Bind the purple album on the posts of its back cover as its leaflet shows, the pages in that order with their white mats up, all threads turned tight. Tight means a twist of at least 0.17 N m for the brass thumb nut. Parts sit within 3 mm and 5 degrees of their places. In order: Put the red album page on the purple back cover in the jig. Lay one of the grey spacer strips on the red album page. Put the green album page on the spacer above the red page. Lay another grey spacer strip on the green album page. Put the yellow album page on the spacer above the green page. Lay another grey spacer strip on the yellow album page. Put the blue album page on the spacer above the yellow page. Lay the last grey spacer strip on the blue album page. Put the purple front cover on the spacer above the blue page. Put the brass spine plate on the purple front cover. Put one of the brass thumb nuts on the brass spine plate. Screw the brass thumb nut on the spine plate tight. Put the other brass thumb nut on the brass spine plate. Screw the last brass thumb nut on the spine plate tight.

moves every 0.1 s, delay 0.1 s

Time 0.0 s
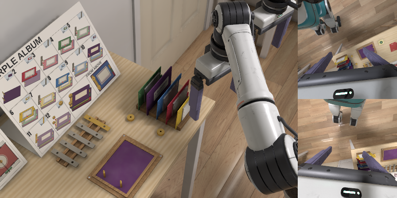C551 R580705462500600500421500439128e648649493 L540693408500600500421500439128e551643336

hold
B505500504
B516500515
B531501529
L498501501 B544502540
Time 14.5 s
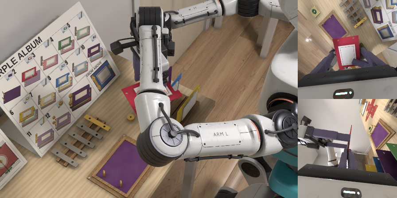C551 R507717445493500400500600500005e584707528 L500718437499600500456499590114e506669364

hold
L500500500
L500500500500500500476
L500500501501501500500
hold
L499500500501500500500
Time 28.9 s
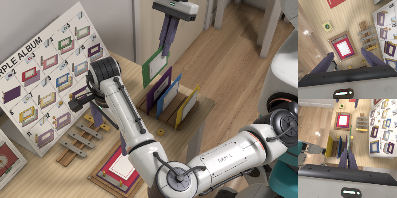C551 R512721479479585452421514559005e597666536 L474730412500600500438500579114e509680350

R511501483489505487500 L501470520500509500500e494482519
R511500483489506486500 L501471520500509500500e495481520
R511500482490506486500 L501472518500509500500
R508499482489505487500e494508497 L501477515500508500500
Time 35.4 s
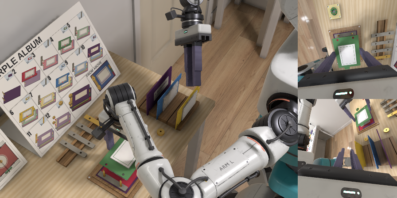C551 R534728453501562422453569554024e599678542 L483754409501600500417501556099e514688341

L494505492500500501500
L495509492
L497511495
L499515498
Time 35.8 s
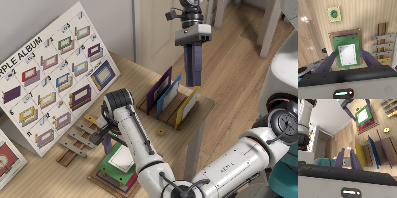C551 R534728453501562422453569554024e599678542 L481757406500600500417500556099e515689339

L500517500499500500500
L500516500
L500514500
L500508500
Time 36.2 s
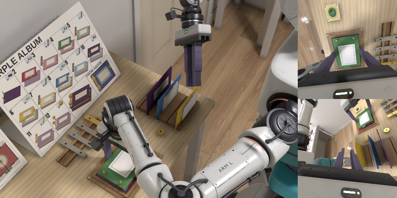C551 R534728453501562422453569554024e598678542 L481764406500600499417501556099e514691340

hold
hold
R500500500501499500494 L500500500500500500510
L500500500500500500509
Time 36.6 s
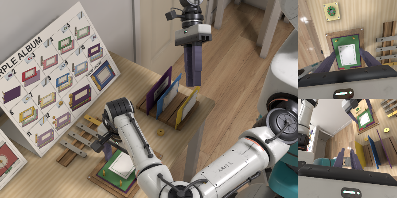C551 R534728453502563422453569554024e598678542 L481765406500600499417500556099e514691339

R500500500500500500500
hold
R501501501501500502500 L499495501
R502502501504498504500e503490499 L496486502
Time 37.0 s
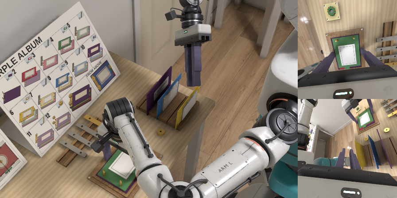C551 R534728453502563422452569554018e598678542 L481765406500600499417500556108e514691339

R504504503507497507500 L485484506
R506506505510496510500 L469490512
R506507508512495512500 L457496517e480488530
R505506508512494512500 L452498520e479488536
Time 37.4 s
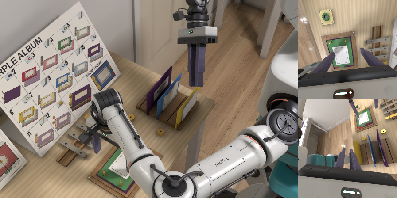C551 R536730455497572431442555560018e600673542 L471760410500600499417501556108e511689344

R504505507512494513500 L451499520501500501500e479492540
R502506507512494513500 L451502520e480497544
R501506506512495513500 L454502518e484500542
R500505506511495514500 L461503516e487503540
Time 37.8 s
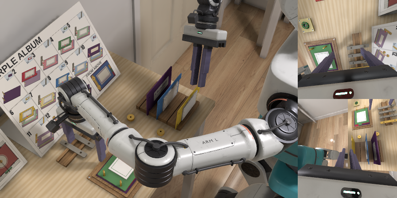C551 R538733458486583446427528562018e605662541 L448760420501600500417501556108e501685367

R499505505510494514500 L473503511e492503529
R498505505510494514500
R497504504509495512500
R498502502507496509500
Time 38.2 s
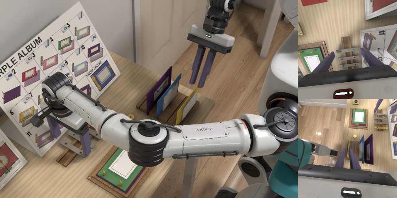C551 R537735461473586458418502558018e608655538 L442761423500600500417500556108e499686375

R499502501505498506500 L499500500
R499501501
hold
hold
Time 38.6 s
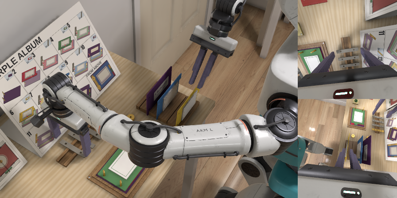C551 R537736461469587461417495556018e608653537 L441761423500600500417500556108e499686375

hold
R500508501 L500505499
R500517502499499499500 L500511499
R500524501 L500513499500500499500
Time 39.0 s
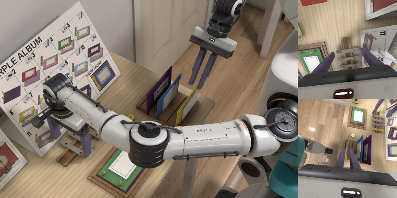C551 R537738461469587461417496556018e608653537 L441762423499600500417500556108e499686375

R499527501500500500500 L500511500
R500525500 L500506500
R500519500 L500502500
R500511500
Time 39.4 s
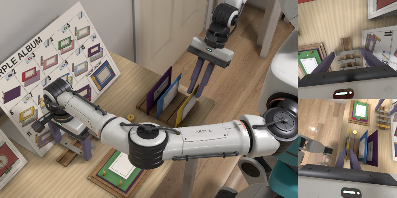C551 R536749461470587460417496555018e604658537 L441766423500600500417500556108e498689375

hold
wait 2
R500499500500500500482 L500500500500500500482
hold
hold
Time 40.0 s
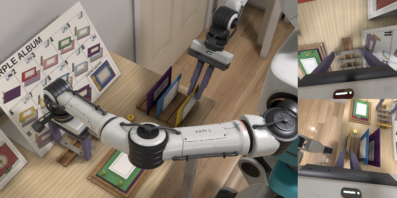C551 R536751461470587460417496555018e603658537 L441766423500600500417500556108e498689375

hold
hold
hold
R500494500 L501497500
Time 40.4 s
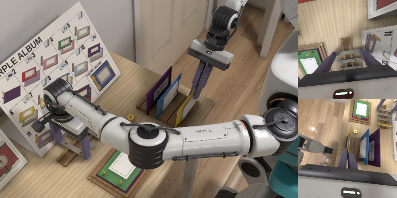C551 R537751461470587460417497555005e603658537 L441766423500600500417500556099e498689375

R500482500 L501492499
R501468500e512488501 L507485494
R501457500e516485501 L517480487
R502452498 L526478479
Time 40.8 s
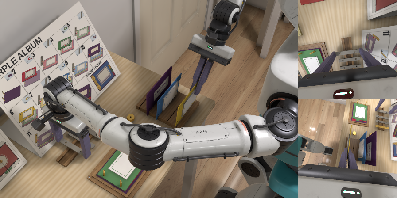C551 R537743461470587460417496556005e606656537 L443763422500600500417500556099e499687373

R502453498499500499500 L533479473
R502463497497501496500 L536483471e520497456
R502479495494503492500 L536490472e521501460
R502492493492505488500 L536497472e522507463
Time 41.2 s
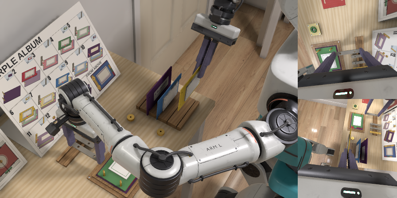C551 R538722460472586458418501557005e611652538 L458753409499600500417499556099e508685350

R502499492490505486500 L535500472
R501500491489505486500 L531501475
R501501491489506486500 L524501481
R499501490489506487500 L515501489
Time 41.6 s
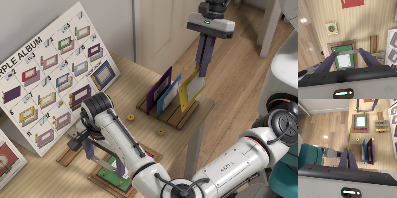C551 R538721457486583446425527561005e606659539 L472753398499600500417499556099e517690336

R498500489489506487500 L507501495
R497499490490505488500
R497499492491504491500 L500500500
R498500495494503494500
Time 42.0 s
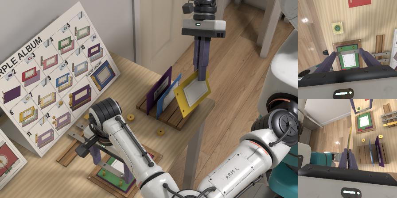C551 R537721452496575434438550560005e601666539 L474753396500600500417500556099e518691335

hold
hold
hold
R498500497496502496500 L498504498
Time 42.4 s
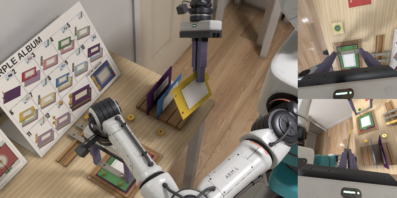C551 R537721451498573431441554559005e601667540 L474753396500600500417500556099e518691335

R495499494493503493500e493510499 L497509496
R492499492490504490500e491514498 L497512496
R491499490488506489500 L499512498500500501500
R489499490487506489500 L500514499
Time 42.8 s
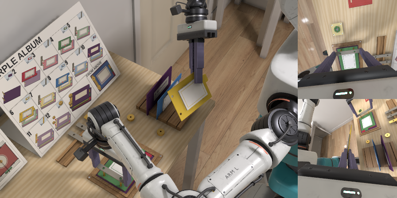C551 R534721449502564423451568555005e597673539 L473757394500600500417500556099e519692335

R487497491487506489500 L500515500
R488498493488505490500 L500515500
R490498495490504493500 L500513500
R494499498495502496500 L500507500
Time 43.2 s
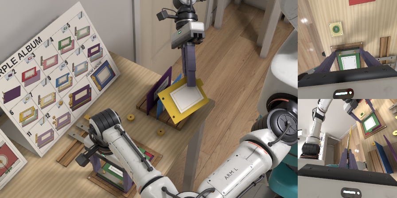C551 R529720445504548412467583544005e593683539 L473763394500600500417500556099e519693335

R498500499499501499500
hold
hold
L500500500500500500515
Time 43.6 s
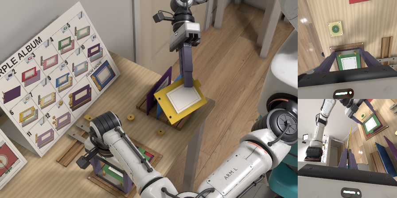C551 R528720445504545411469585542005e593683538 L473764394500600500417500556099e519693334

hold
hold
hold
hold
hold
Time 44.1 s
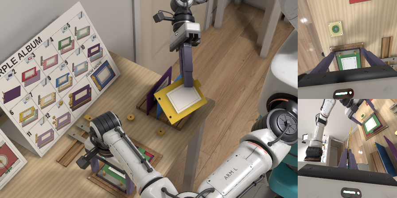C551 R528720445504546411469585542005e593683538 L473764394500600500417500556114e519693334

R499500500499500499500 L500498501
R496499499496501497500 L503489503
R491499497493503495500 L506478507500502500500
R485498497490504493500 L508468516500506500500
